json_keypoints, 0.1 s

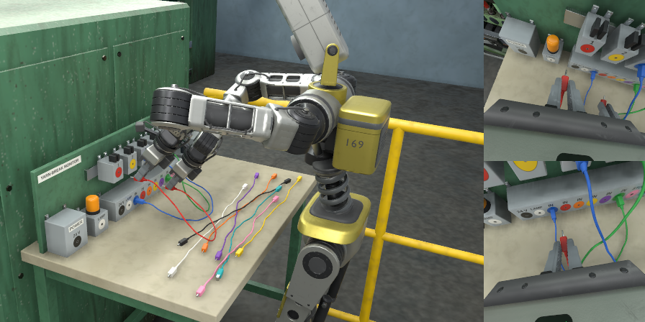R 491 46 112, 59 -6 -81, 1 -100 9, 13. L 511 185 194, 58 4 -81, 7 -100 0, 13. Base. Camera -263 1305 809, 35 -85 -38, -91 -40 6
{"right": {"points": [420.5, 53.5, 209.1, 490.8, 62.3, 110.9, 491.2, 29.8, 113.7]}, "left": {"points": [441.0, 179.7, 291.6, 512.2, 168.7, 194.2, 509.8, 201.2, 194.3]}, "base": [0.0, 0.0, 0.000]}

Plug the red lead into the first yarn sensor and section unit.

{"right": {"points": [442.5, 46.3, 167.5, 512.8, 47.8, 69.8, 513.0, 27.9, 71.7]}, "left": {"points": [461.1, 167.8, 286.1, 531.3, 159.0, 188.7, 531.0, 179.0, 188.7]}}
